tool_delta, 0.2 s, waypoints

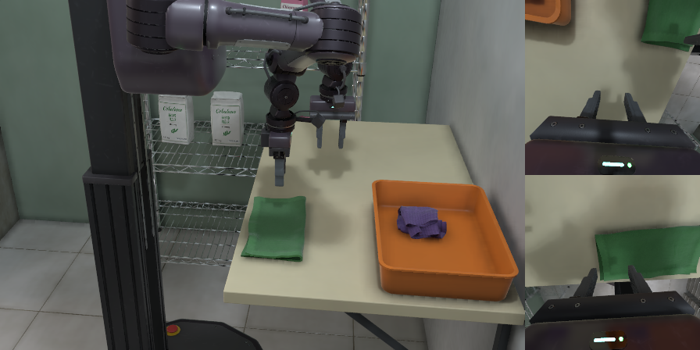R 42 659 1298, 0 100 0, -9 0 -100, 56. L 173 635 1431, 0 100 0, -100 0 5, 43. Base. Camera 1531, 0 45 89, 100 0 0

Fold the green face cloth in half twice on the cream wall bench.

R494500535501499502500 L500500500 B500500500
